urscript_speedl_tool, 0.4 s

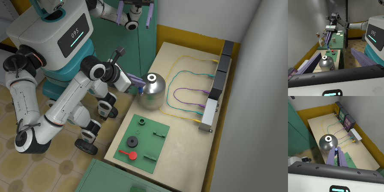R -34 661 501, 53 77 35, 55 0 -83, 10. L -70 581 779, -18 31 -93, -98 0 19, 128. Base. Camera 927, -2 83 55, 100 3 0

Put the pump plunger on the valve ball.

speedl(in_tool([0.101, -0.106, 0.012, 0.12, 0.00, -0.14]), a=5) # right
rq_move(255) # right
speedl(in_tool([0.000, 0.000, 0.000, 0.00, 0.00, 0.00]), a=5) # left
rq_move(0) # left
set_base([0.000, 0.000, 0.000])
